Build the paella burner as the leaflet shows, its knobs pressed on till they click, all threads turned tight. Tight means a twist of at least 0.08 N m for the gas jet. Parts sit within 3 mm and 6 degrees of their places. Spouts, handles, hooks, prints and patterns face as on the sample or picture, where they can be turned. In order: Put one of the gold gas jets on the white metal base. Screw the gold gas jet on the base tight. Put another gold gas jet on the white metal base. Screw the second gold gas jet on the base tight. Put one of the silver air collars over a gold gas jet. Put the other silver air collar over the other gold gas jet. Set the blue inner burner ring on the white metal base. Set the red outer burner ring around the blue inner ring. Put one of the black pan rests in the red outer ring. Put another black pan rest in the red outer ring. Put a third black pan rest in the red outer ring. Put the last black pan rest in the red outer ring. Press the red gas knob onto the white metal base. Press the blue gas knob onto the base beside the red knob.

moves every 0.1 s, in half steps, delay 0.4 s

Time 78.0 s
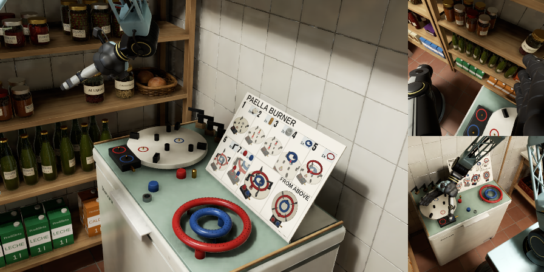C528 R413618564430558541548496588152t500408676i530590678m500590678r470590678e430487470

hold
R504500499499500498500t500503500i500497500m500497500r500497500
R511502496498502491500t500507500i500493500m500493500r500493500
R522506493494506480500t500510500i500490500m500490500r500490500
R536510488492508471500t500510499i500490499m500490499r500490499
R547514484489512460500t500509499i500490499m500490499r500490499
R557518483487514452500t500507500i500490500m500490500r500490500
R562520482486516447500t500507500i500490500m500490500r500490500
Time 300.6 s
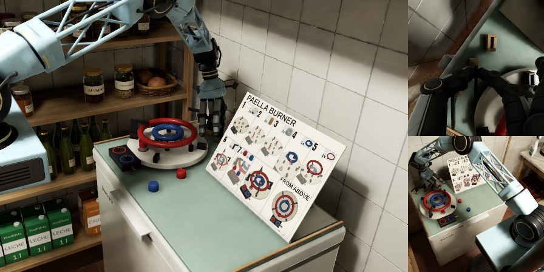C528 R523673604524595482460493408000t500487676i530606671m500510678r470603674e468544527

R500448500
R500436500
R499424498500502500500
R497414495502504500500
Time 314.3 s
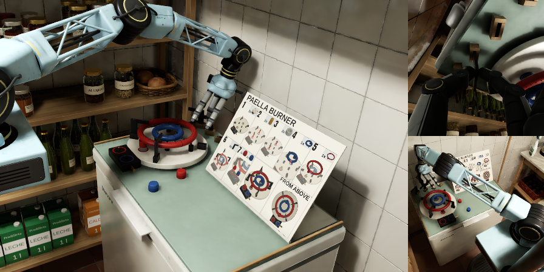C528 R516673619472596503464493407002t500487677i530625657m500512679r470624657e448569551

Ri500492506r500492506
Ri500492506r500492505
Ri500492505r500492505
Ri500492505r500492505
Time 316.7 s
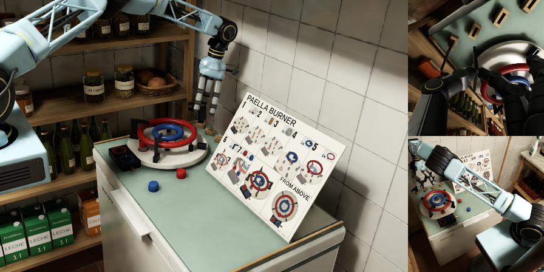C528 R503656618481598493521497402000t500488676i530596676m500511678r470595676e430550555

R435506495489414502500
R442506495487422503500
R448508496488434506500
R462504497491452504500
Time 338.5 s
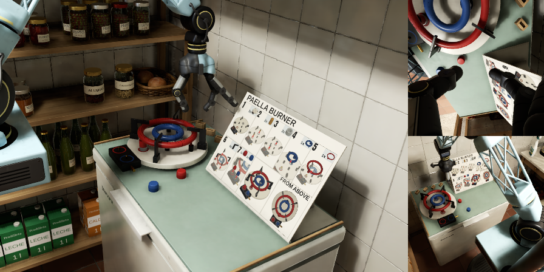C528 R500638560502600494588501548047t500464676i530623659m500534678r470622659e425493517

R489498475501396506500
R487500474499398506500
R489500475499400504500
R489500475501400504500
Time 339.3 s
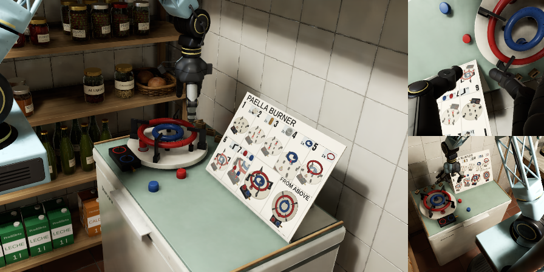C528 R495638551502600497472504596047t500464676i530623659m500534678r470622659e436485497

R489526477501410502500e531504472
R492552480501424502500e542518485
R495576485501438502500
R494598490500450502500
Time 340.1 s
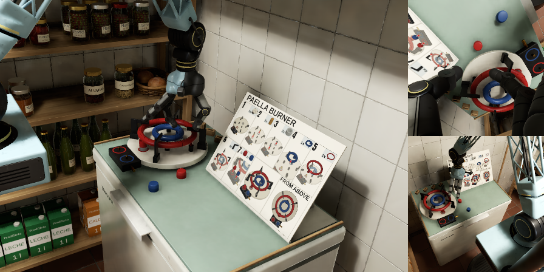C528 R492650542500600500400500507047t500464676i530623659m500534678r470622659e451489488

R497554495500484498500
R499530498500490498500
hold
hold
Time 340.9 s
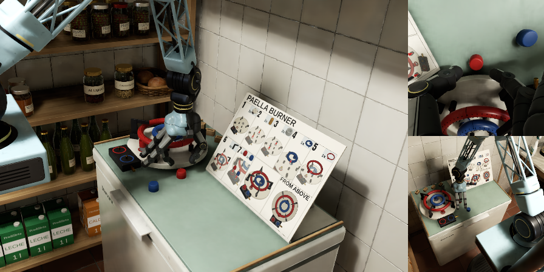C528 R491677540500600500403500477047t500464676i530623659m500534678r470622659e464504495

R500524500
R500536500
R500542500
R500540500
R500528500
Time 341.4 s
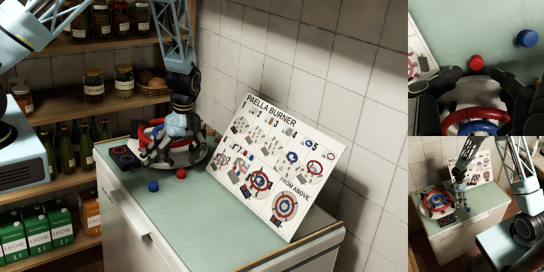C528 R490679540500600500403500477047t500464676i530623659m500534678r470622659e465505497

R500516500
R500506500
hold
hold
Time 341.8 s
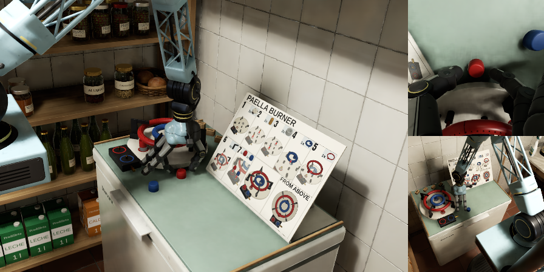C528 R490686540500600500403500477047t500464676i530623659m500534678r470622659e467511500

Rt500502500i500502498m500498500
Rt500505500m500495500
Rt500508500m500491500
Rt500511500m500490500
Rt500502500m500498500r500502498
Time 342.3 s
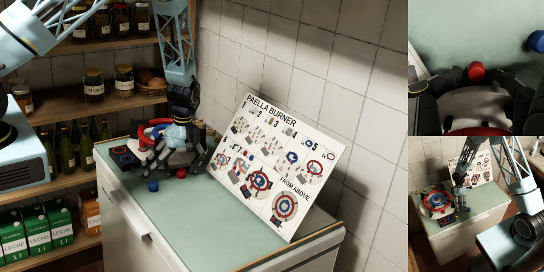C528 R490687540500600500403500477047t500464676i530623659m500534678r470622659e467511501

Rt500505499i500500499m500493498r500499500
Ri500496503m500492498r500496504
Rt500505499i500494505r500494505
Ri500496503r500495504
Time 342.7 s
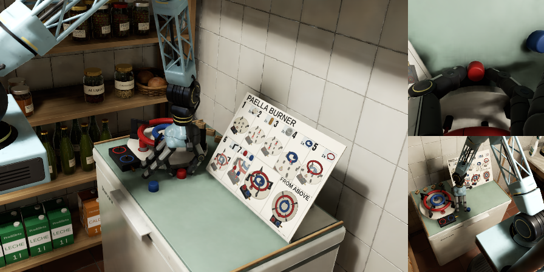C528 R490687540500600500403500477031t500472676i530622660m500526678r470622659e467511501

Rt500506498i500497502r500495504
Rr500496503
Rt500505499m500493498
R500496500
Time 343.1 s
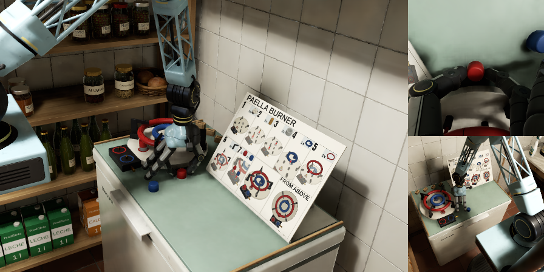C528 R490687540500600500403500477029t500472676i530614666m500524678r470616665e467511501

R500490500
R500478500
R500462500
R500440500e478458472
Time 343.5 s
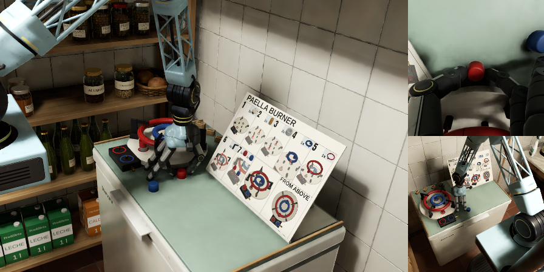C528 R490687540500600500403500477028t500473676i530608670m500525678r470612668e467511501

R500420500i500503498r500499500e468446462
R498406501500502500500e461438454
R491400502e458436451
R477408509500502502500r500495503e453442462
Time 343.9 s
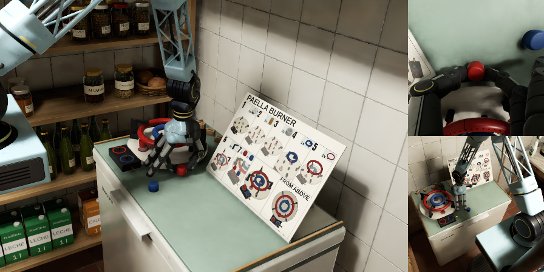C528 R490678540500600500403500477028t500473676i530608670m500525678r470611668e465506497

R457428519500504502500r500493504
R433454533500506502500
R412478543500508500500r500495503
R396492548500510500500r500496502
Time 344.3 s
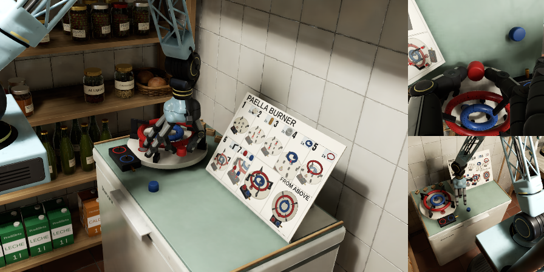C528 R488659541500600500402500478028t500473676i530609669m500525678r470608670e456493489

R392498551500510500500
R389500552500510502500
R389502552500510502500
R392502551500510502500
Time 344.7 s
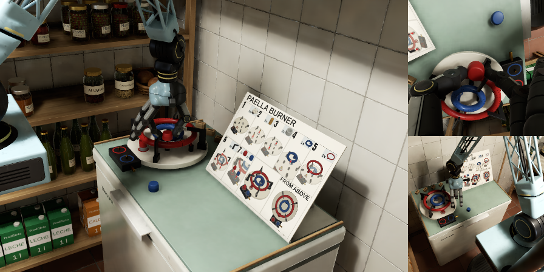C528 R472655548500600500401500483028t500473676i530609669m500525678r470602673e445488492

R396504550500510500500
R408518542500508500500e447508551
R426540534500506500500e461522561
R452562522e483536564
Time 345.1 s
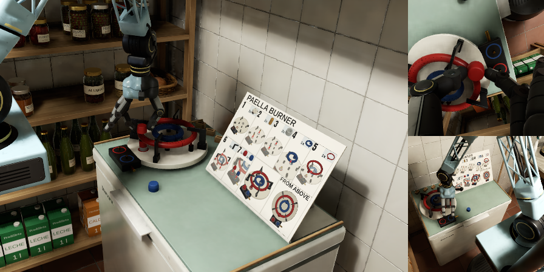C528 R450655559500600500400500490028t500473676i530609669m500525678r470600674e433486502

R477574511502502500500e499546564
R491570504
R498552501
R500530500
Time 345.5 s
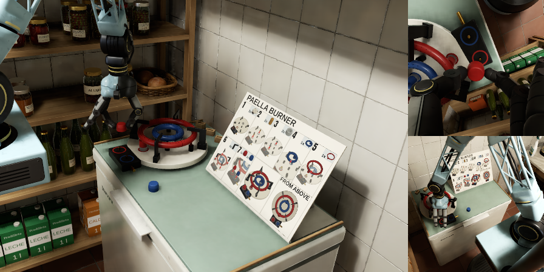C528 R435662566501600499400501495028t500473676i530609669m500525678r470600674e425490513

hold
hold
hold
hold
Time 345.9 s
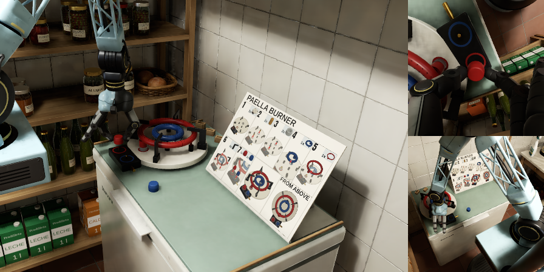C528 R434673566500600500400500495028t500473676i530609669m500525678r470600674e426497522

R500502500
R500506500
R500510500
R502512500
R500512500
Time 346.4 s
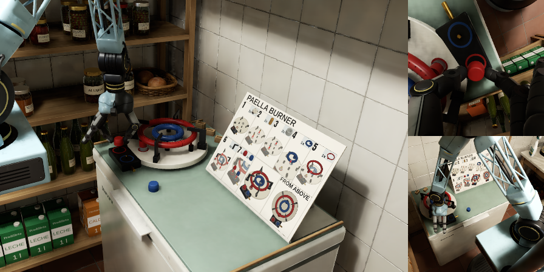C528 R434673566500600500400500495028t500473676i530609669m500525678r470600674e426497522

R500512500
R500510500
R500506500
hold
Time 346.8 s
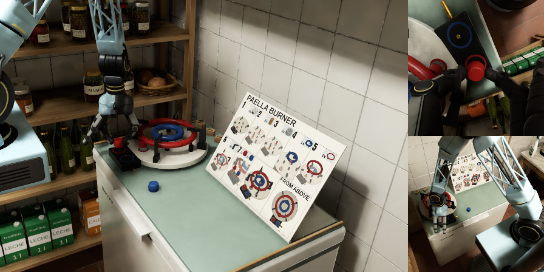C528 R434676566500600500400500495028t500473676i530609669m500525678r470600674e427499523

hold
R500502500t500508497i500503498m500488496r500502499
R500504500t500518493i500504497m500473489r500504498
R500506500t500529487i500503498m500458478r500503498
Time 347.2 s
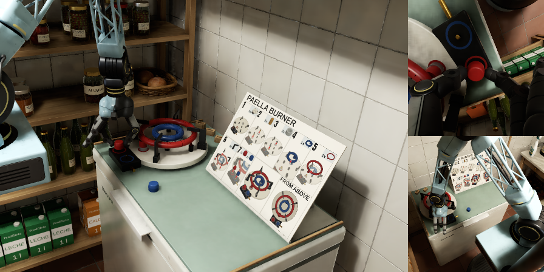C528 R434677566500600500400500495028t500473676i530609669m500525678r470600674e427500525

R500506498t500532485i500499500m500453473r500498501
R500508498t500532485i500498501m500453473r500495503
R500508500r500494503
R500510500i500494504r500495502
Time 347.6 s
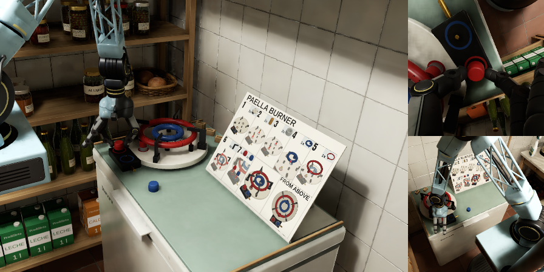C528 R434678566500600500400500495025t500474675i530611668m500523678r470603672e427500525

R500510500i500493504
R500512498
R500518498
R500522498i500496502r500499501
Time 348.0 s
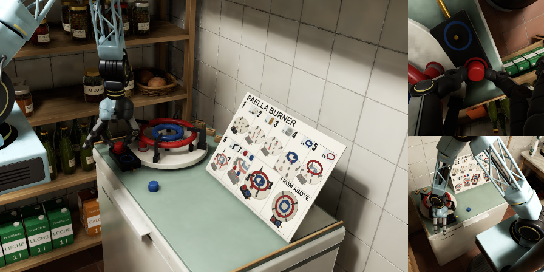C528 R434680566500600500400500495025t500475675i530608670m500523677r470597675e427502526

R500526498
R500528498
R499528498i500497501
hold
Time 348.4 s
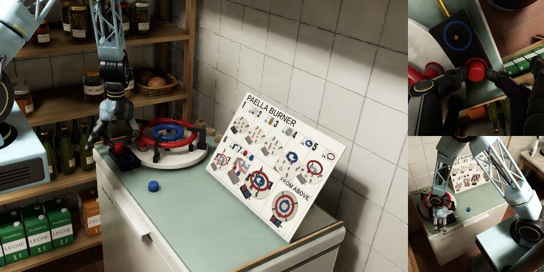C528 R434680566500600501400500495025t500475674i530602673m500524677r470596676e428502527

hold
Ri500497501
hold
hold
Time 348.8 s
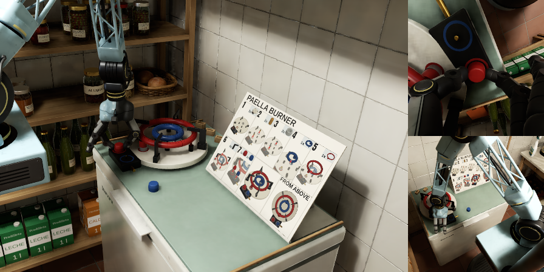C528 R434681566501600501400501495025t500476674i530597675m500524676r470595676e427503527

R499528498
R498530500
R498532500
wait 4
R497524497t500525490i500498501m500458480r500498500
R497520497t500520494i500496502m500465486r500496501
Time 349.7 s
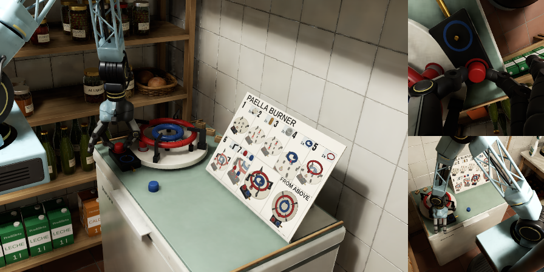C528 R434681567501600501400501495025t500476673i530595676m500525676r470595677e427503528

R499512498t500515497i500495502m500473491r500495502
R499504498t500510499m500481495
R499504498t500507499i500499500m500487497r500499500
Rt500505499i500502499m500489497r500502499
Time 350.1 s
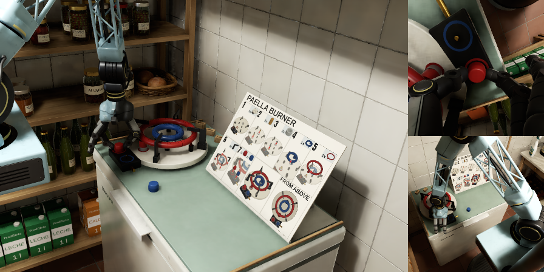C528 R434681566501600501400501495026t500475674i530592677m500525677r470592677e427503528

R498504500t500504499i500504499m500491498r500504498
R498502500t500503500i500506498m500492499r500507498
R500498498i500508496m500494499r500509496
R500494498t500503500i500509495r500509496
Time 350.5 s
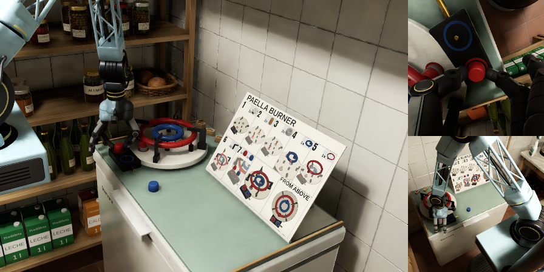C528 R434680566501600501400501495027t500474675i530590678m500525677r470590678e427502527

R500494498i500510495m500495499r500509495
R500494500t500503499i500509495r500509495
R500494500i500508496m500496499r500508495
Ri500506496r500506496
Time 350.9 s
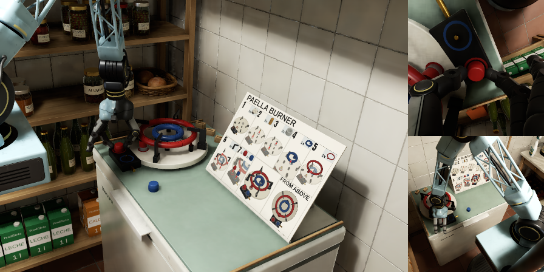C528 R434680566501600500400501495029t500473676i530599674m500525678r470599674e427502526

Ri500505497r500505497
Rr500504498
Ri500503498r500503498
Rt500501500i500500499m500498500r500499500
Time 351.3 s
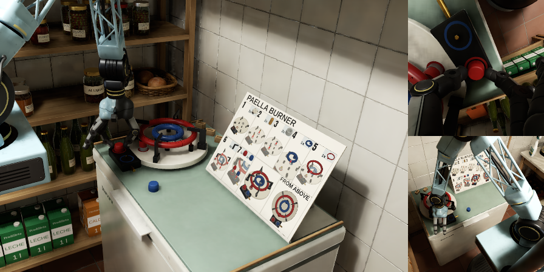C528 R434679566500600500400500495027t500474676i530610668m500525678r470609668e427501525

Rt500499500i500498501m500499500r500498501
Rm500501500
Rt500499500
Rt500499500m500502500
Rt500498500
Rt500495500i500502499m500505500r500502499
Rt500495500i500508495m500505500r500507495
Rt500496500i500510493r500510493
Rt500497500i500508493r500509493
Ri500505495r500506495
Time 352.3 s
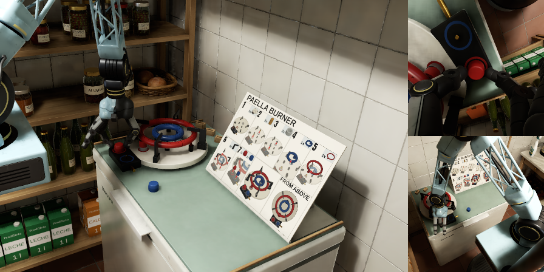C528 R434679566500600500400500495033t500471676i530612667m500528679r470612667e427501525

Ri500504496r500503497
Ri500503497r500502498
Ri500503497
Rr500501499
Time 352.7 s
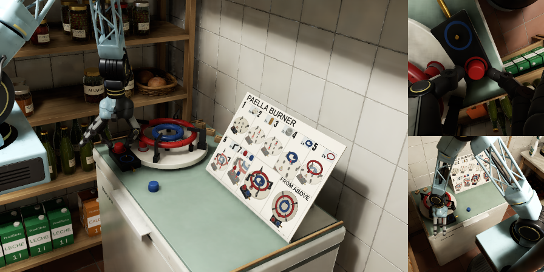C528 R434679566500600500400500495041t500467676i530619662m500531679r470622659e427501525

Ri500507494
hold
Rt500499500i500508493m500501499
R500494500t500497500i500503497m500503499
R500486498
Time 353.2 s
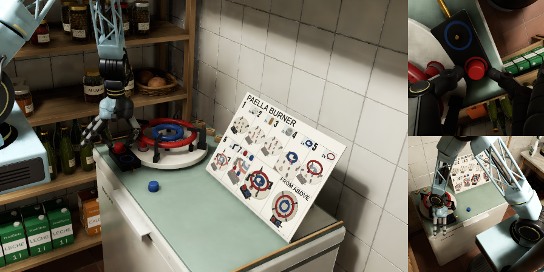C528 R434679566500600500400500495042t500466676i530620661m500531679r470624657e427501525

R504468493m500502500
R509452486
R521444472
R533446454
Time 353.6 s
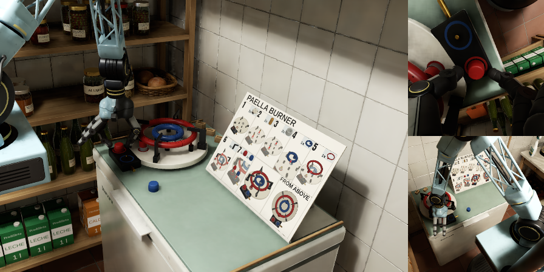C528 R434677566500600500400500495046t500464676i530624657m500534678r470624657e427500525

R548460433
R562474420e532472435
R569488409e538482441
R571496406e544486443
